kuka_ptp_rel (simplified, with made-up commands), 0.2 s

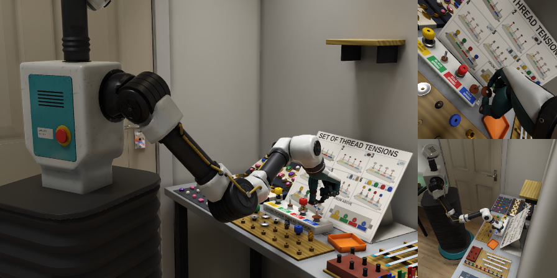R joints 21 30 88 21 -72 14, 539 -444 93, 1 0 -100, 97 -26 1, 14, tips 17 25 106, 17 65 108, 7 43 70, -10 41 62, -22 40 56. Torso joints 422. Base. Camera -954 -916 617, 85 49 -20, 50 -87 -1

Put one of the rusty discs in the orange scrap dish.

PTP_REL {A1 -5.22, A2 7.33, A3 0.33, A4 7.12, A5 4.74, A6 0.81}
GRIP(11.8)
